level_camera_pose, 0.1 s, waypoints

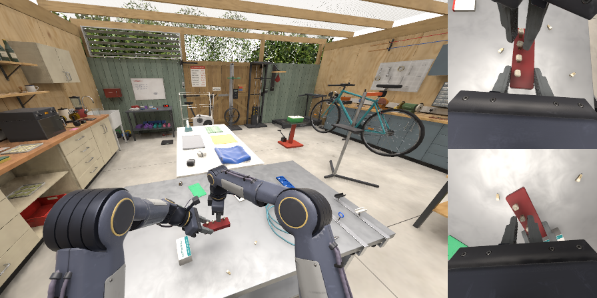R -23 560 476, -1 100 0, -5 0 -100, 18. L -67 593 451, 67 70 25, 34 0 -94, 40. Base. Camera 691, 0 43 90, 100 0 0
R494640369499600500495500400018 L483648363567570525534500406040 B500500500

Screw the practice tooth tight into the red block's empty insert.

R494640369499600500542500409018 L483648363567570524534500406030
